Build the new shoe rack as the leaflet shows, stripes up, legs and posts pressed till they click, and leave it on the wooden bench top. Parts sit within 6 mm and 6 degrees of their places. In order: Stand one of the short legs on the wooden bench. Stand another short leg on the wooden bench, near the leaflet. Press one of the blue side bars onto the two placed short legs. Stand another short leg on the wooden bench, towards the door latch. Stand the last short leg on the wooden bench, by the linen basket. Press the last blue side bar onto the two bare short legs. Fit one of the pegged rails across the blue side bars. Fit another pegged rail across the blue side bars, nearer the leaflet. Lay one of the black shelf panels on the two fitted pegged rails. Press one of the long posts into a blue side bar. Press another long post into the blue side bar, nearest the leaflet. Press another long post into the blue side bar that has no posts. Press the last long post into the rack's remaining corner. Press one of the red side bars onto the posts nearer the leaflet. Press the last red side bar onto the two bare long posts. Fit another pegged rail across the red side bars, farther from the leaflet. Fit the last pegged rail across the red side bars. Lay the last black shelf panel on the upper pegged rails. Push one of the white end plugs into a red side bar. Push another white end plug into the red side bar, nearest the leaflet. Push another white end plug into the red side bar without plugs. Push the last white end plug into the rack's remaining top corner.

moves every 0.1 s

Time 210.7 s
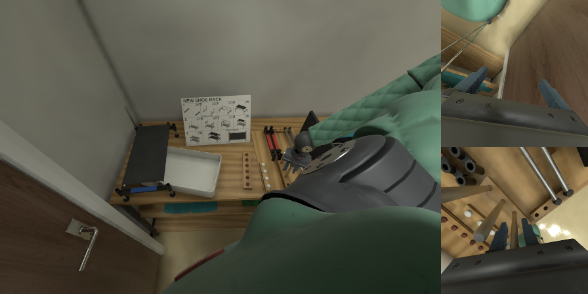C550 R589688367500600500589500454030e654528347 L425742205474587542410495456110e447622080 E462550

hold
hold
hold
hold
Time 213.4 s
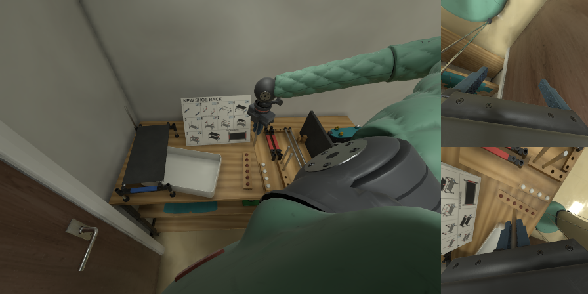C550 R540643393500600499560499420011e650542355 L425742205475587542410495456110e447622080 E462550

R451490524501512500500
R453490524501512500500
R452490524500513500500
R452490523500513500500
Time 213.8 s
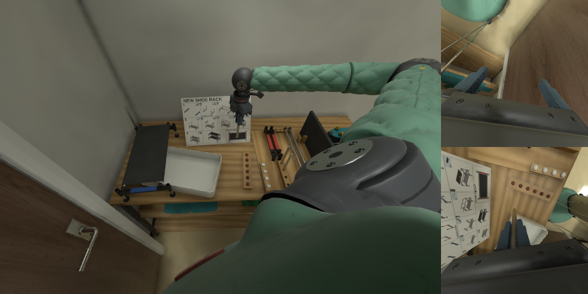C550 R520639404500600499544499410011e638568368 L425742205475587542410495456110e447622080 E462550

R452490523501513500500e458546527
R452489523501512500500e455539526
R453489523501512500500e454535524
R453490523501512500500e451532523
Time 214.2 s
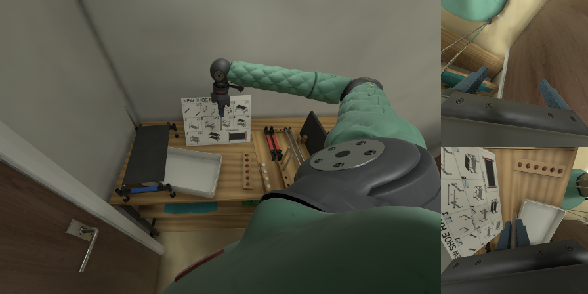C550 R499635415500600500526500403011e619587379 L425743205475587542410495456110e448622079 E462550

R452490523501513500500
R452489523501513500500
R453490523501512500500
R453490523500512500500
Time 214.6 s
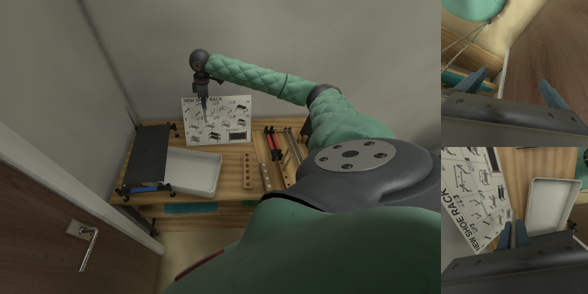C550 R478631425500600500507500400011e596597388 L425742205475587542410495456110e448622079 E462550

R453490523500513501500
R454489523501513501500
R455489523501512500500e447501513
R452490523501512500500e448487516
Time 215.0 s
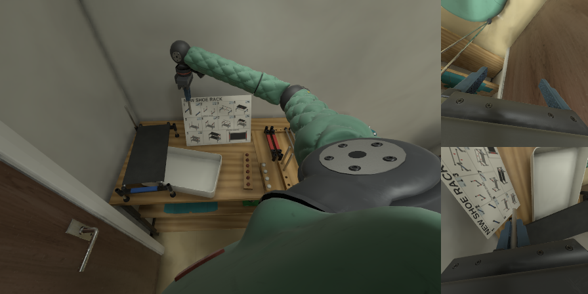C550 R458627436500600499487499401011e573600394 L426742205475587542410495456110e449622079 E462550

R452494523501512500500e448485514
R453499523501513501500
R455510522501512501500
R460522521501511500500
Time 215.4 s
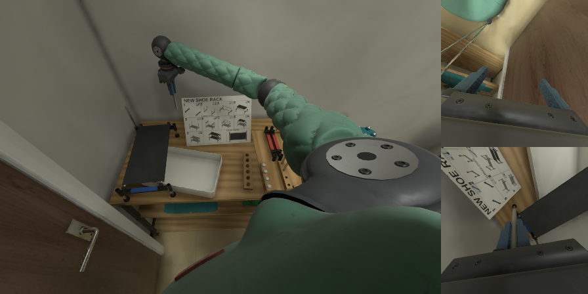C550 R437628447500600499469499405011e551597398 L426743205475587542410495456110e449622079 E462550

R470535516501508500500
R479544511501506501500
R490547505501503501500
R497545502
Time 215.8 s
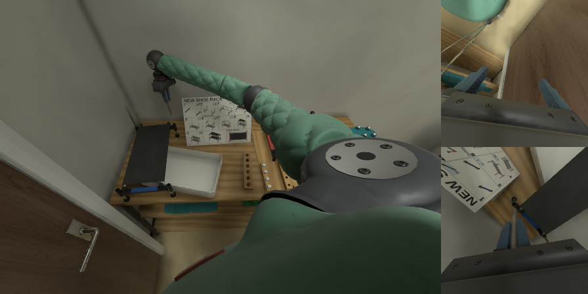C550 R427646452500600500460500408011e539603395 L426743204475587542410495456110e450622079 E462550

R501536500e495511495
R502524500
R502511499
hold
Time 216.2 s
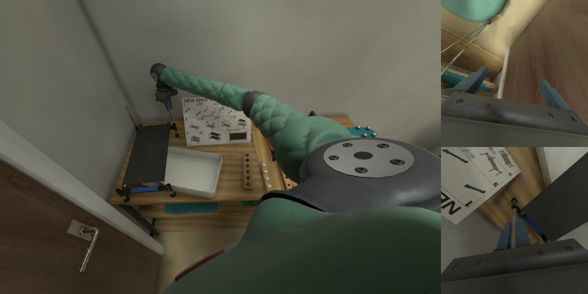C550 R427658452500600500460500408011e539607394 L426743204475587542410495456110e449622079 E462550

hold
hold
hold
R502498500
R503498500
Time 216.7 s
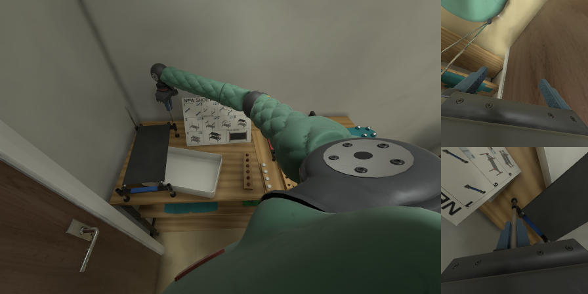C550 R427658453500600500460500408011e539607394 L426743204475587542410495456110e450622079 E462550

R502498499
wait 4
R501498499
hold
hold
R501504499
